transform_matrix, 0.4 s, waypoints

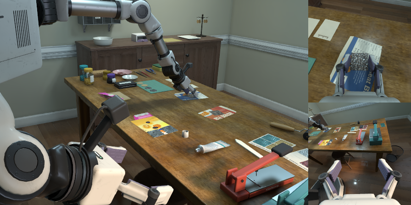R 625 -351 244, 43 79 -43, 83 -54 -16, 96. L 564 756 18, 41 60 -69, 82 -57 0, 50. Camera 734 -737 510, -22 91 -35, 97 25 2
right matrix: 0.354 0.830 0.431 0.625 0.288 -0.535 0.794 -0.351 0.890 -0.157 -0.429 0.244; gripper: 0.096
left matrix: 0.392 0.825 0.408 0.564 0.570 -0.566 0.596 0.756 0.722 -0.001 -0.692 0.018; gripper: 0.050

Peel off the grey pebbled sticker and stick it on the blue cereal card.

right matrix: 0.353 0.830 0.432 0.625 0.288 -0.536 0.794 -0.351 0.890 -0.156 -0.428 0.244
left matrix: 0.392 0.825 0.407 0.565 0.569 -0.565 0.597 0.754 0.723 -0.002 -0.691 0.015; gripper: 0.065
